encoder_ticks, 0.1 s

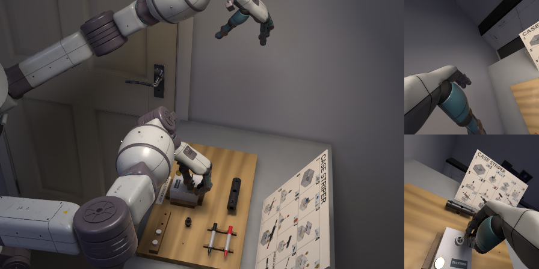R joints 142 31 -102 108 66 -95 110, 773 -56 96, 3 0 -100, 83 -56 3, 6, tips 19 44 152, 34 70 154, 9 72 155. L joints 150 12 -67 37 53 -105 9, 939 195 477, -16 34 -93, -99 -4 16, 119, tips 21 14 152, 30 -130 154, 6 -130 154. Torso joints 294. Base. Camera 548 -1090 1157, 17 76 -63, 98 -17 6
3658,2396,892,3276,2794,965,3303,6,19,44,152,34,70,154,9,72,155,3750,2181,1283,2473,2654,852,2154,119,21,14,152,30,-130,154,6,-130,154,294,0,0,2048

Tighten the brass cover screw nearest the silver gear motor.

3666,2346,877,3225,2855,876,3439,0,23,53,150,33,68,153,8,67,153,3750,2181,1283,2474,2654,852,2154,119,21,13,152,30,-130,154,6,-130,154,294,0,0,2048
